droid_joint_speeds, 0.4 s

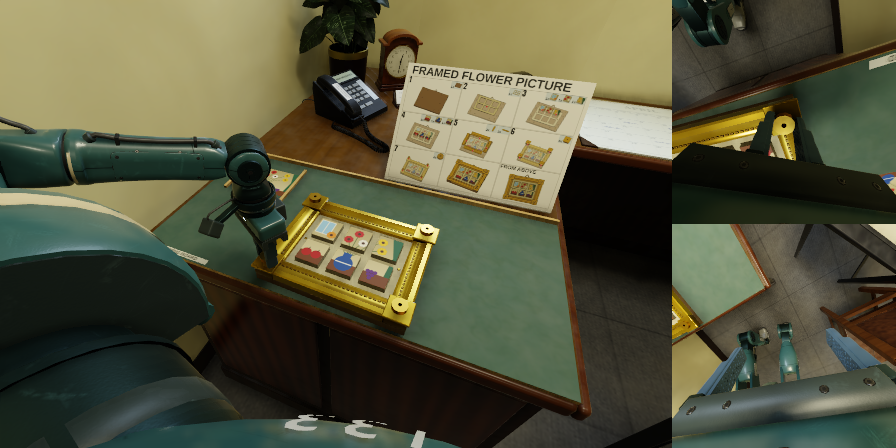R joints 115 50 -93 117 -68 97 -112, 373 -184 1047, 0 0 -100, 0 -100 0, 110. L joints 42 86 -59 118 79 -77 -164, 340 401 816, 0 0 -100, 27 96 0, 27. Torso joints 342. Base. Head 37 43. Camera 96 51 1276, 58 44 -68, 61 -80 0

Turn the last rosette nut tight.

[0.00, 0.00, 0.00, 0.00, 0.00, 0.00, 0.00, 0.00, -0.04, -0.01, 0.05, 0.00, 0.00, -0.01, 1.52, 0.62, 0.000, 0.000, 0.000, 0.000, 0.00, 0.00]
